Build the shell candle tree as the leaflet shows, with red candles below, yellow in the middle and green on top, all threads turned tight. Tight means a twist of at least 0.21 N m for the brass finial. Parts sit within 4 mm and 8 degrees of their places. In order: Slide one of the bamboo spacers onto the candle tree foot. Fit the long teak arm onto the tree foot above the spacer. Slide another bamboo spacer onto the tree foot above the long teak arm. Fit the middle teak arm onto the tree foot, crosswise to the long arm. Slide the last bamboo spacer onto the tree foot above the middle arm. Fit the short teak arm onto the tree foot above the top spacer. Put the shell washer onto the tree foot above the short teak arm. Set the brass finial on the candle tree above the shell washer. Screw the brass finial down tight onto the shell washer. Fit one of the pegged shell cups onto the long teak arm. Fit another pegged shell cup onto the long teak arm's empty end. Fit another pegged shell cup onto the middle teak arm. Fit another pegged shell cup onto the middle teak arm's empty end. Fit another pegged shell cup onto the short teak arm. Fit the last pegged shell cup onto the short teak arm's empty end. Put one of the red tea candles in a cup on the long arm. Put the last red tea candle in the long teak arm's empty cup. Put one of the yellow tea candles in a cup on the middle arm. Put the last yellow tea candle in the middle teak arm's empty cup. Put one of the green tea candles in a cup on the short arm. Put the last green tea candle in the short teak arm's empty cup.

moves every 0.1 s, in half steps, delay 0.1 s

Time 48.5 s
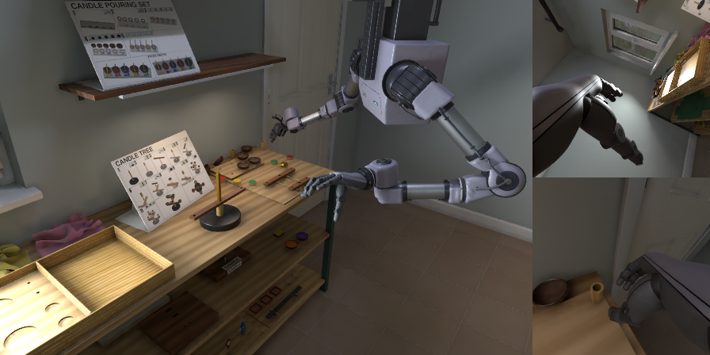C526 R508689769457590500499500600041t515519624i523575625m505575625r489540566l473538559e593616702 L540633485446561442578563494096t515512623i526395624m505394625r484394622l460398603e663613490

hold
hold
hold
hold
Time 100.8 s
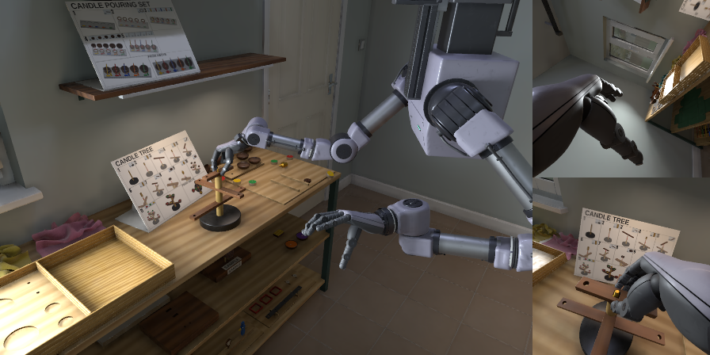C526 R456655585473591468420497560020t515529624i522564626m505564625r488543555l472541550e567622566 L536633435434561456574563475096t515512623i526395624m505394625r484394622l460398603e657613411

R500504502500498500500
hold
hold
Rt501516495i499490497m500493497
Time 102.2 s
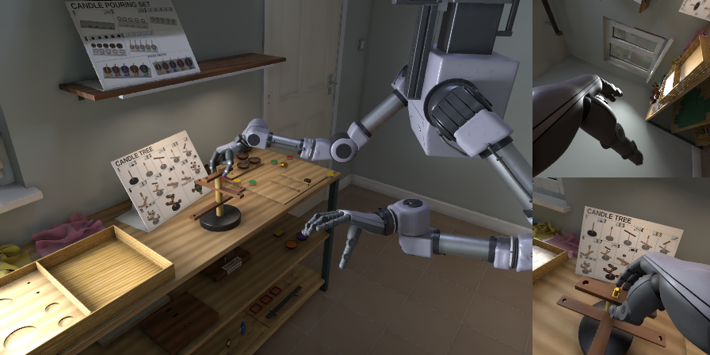C526 R456657586473591468419497559036t515521624i523572625m505572625r488542560l473538555e567622567 L536633435434561457574563475096t515512623i526395624m505394625r484394622l460398603e657613411

Ri500499500m500499500r500499505
Rr500499504l500499503
Rr500499502
hold
R502492502
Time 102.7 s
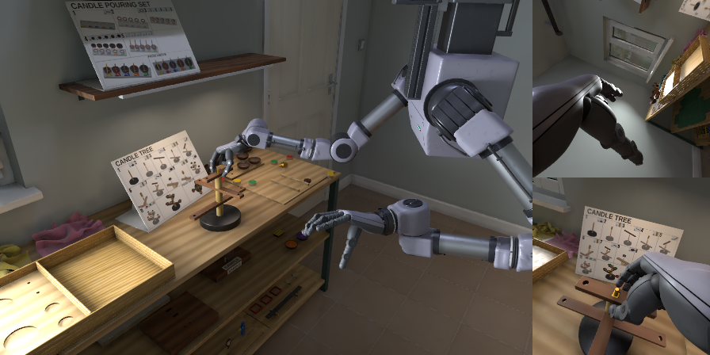C526 R456657586473591468419497559034t515522624i523571625m505571625r489540566l473538559e567622567 L536633435434561457574563475096t515512623i526395624m505394625r484394622l460398603e657613411

R506478506
R509468512
R511468511
R506478508
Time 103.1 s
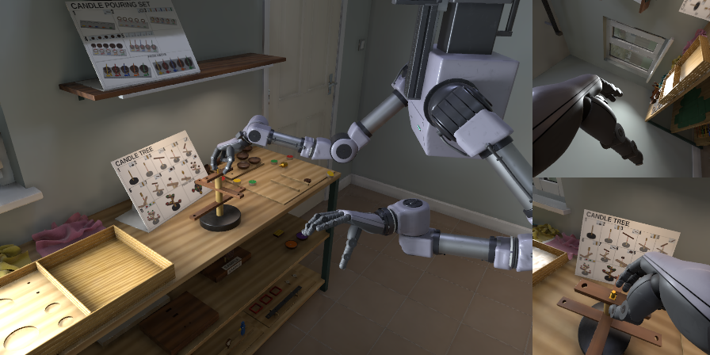C526 R457653587473591468419497559034t515522624i523571625m505571625r489540566l473538559e568623567 L536633435434561457574563475096t515512623i526395624m505394625r484394622l460398603e657613411

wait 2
R500500500
hold
Rt500499501i500502501
Rt500492502i501510502m500491494
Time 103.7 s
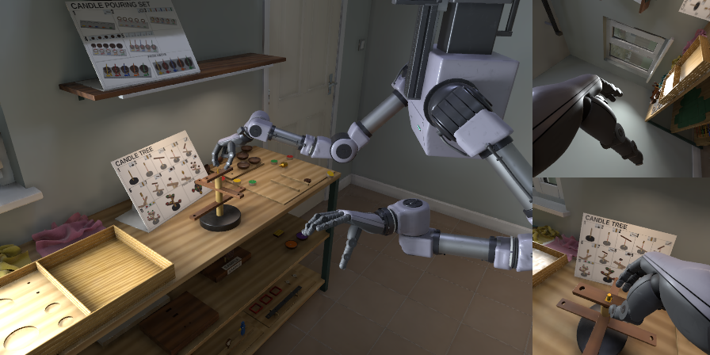C526 R458650588473591468419497558034t515522624i523571625m505571625r489540566l473538559e568623568 L536633435434561457574563475096t515512623i526395624m505394625r484394622l460398603e657613411

Rt500480502i502520502m500476477
Rt500474500i503528499m500475462
Rt500474497m500484462
Ri501514497m500495476
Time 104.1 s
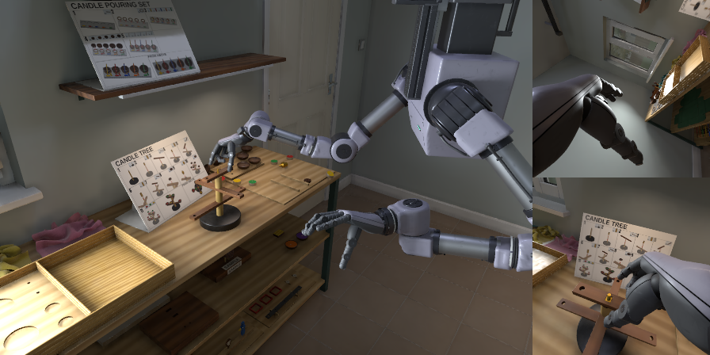C526 R458650588473591468419497559056t515500626i525596627m505546595r489540566l473538559e568623568 L536633435434561457574563475096t515512623i526395624m505394625r484394622l460398603e657613411

Rt500491498m500498489
Rm500499494
Rm500500495
R510498507t500508501i500497501
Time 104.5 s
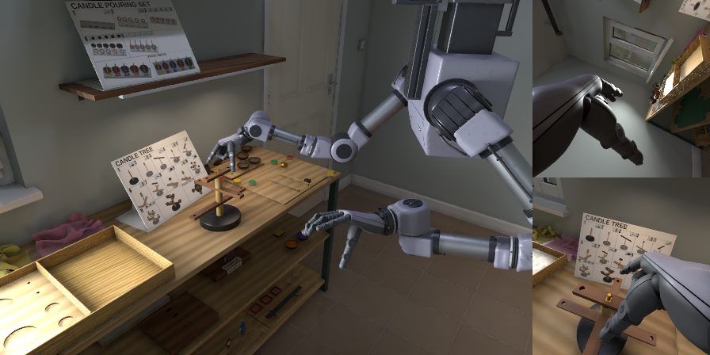C526 R458650588473591468419497559072t515487623i526605625m505543576r489540566l473538559e568623568 L536633435434561457574563475096t515512623i526395624m505394625r484394622l460398603e657613411

R527496523t500512501i499493501
R548498543502500498500t500514501i499490501
R567500561504500496500t500510501i499490500
R578502568506500494500i499490498
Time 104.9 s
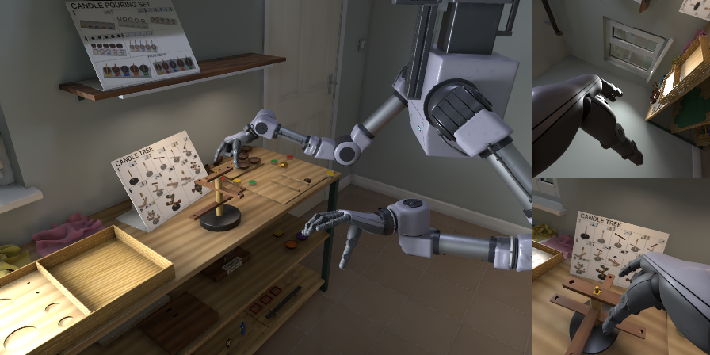C526 R465649595474591469419497559055t515499624i525596626m505544574r489540566l473538559e572626571 L536633435434561457574563475096t515512623i526395624m505394625r484394622l460398603e657613411

R580506570508502494500t500502499i499490493
R582510574510502493500t500500497i499490489
R582514572510500493500t500504493i500490486
R582518572508500492500t500508488i500496493
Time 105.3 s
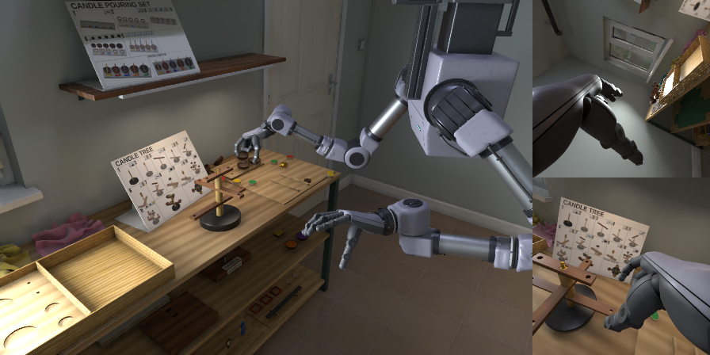C526 R483651610477594475420496559043t515504624i524582617m505544574r489540566l473538559e584634581 L536633435434561457574562475096t515512623i526395624m505394625r484394622l460398603e657613411

R580520572508502492500t500510485i500496495
R580524572510502493500t500508495i500498499
R580526570510502493500t500507503i499490496m500500498r500500498l500500499
R578530568508502492500t500500498i500500499m500500501r500500501l500500501
